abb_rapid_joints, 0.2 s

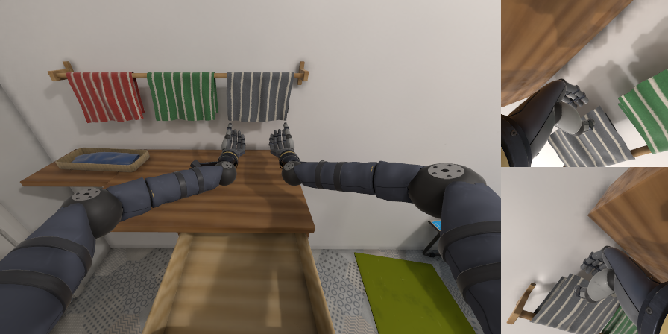R joints 96 22 -117 73 -13 -50 -56, 808 -126 952, 74 6 67, 66 6 -75, 35, tips 15 22 124, 21 72 126, 4 72 126, -12 73 121, -28 75 109. L joints 84 17 -96 67 -18 -48 -72, 814 75 948, 74 -7 67, -67 6 74, 36, tips 15 -21 124, 21 -72 126, 4 -72 125, -12 -73 122, -27 -75 109. Torso joints 485. Base. Head 0 33. Camera 140 0 1217, 84 0 -54, 0 -100 0
T_ROB_R: MoveAbsJ [96.4,21.5,-117.1,73.2,-13.5,-49.6,-55.8], vmax, fine, tool0;
T_ROB_R: g_MoveTo 35.4;
T_ROB_R: Set_thumb [15.1,21.8,124.1];
T_ROB_R: Set_index [20.9,72.5,125.7];
T_ROB_R: Set_middle [4.4,72.1,125.6];
T_ROB_R: Set_ring [-12.3,72.7,121.5];
T_ROB_R: Set_little [-27.8,74.8,109.4];
T_ROB_L: MoveAbsJ [83.9,17.0,-96.1,67.3,-18.0,-47.8,-72.5], vmax, fine, tool0;
T_ROB_L: g_MoveTo 35.9;
T_ROB_L: Set_thumb [15.2,-21.2,124.3];
T_ROB_L: Set_index [20.6,-71.8,125.6];
T_ROB_L: Set_middle [4.2,-72.3,125.4];
T_ROB_L: Set_ring [-12.4,-72.8,121.7];
T_ROB_L: Set_little [-27.4,-74.8,108.9];
Set_torso [484.8];
Set_base [0.0,0.0,0.0];
Set_head [0.1,33.0];

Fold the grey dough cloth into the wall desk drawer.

T_ROB_R: MoveAbsJ [94.3,20.1,-116.7,69.1,-18.4,-49.6,-52.5], vmax, fine, tool0;
T_ROB_R: Set_thumb [15.3,22.1,124.1];
T_ROB_R: Set_index [20.9,72.0,125.6];
T_ROB_R: Set_middle [4.5,71.6,125.6];
T_ROB_R: Set_ring [-12.3,72.3,121.4];
T_ROB_R: Set_little [-27.8,74.5,109.4];
T_ROB_L: MoveAbsJ [82.5,15.3,-95.8,63.0,-24.0,-46.7,-68.1], vmax, fine, tool0;
T_ROB_L: Set_thumb [15.3,-21.1,124.3];
T_ROB_L: Set_little [-27.4,-74.9,108.9];
Set_torso [486.0];
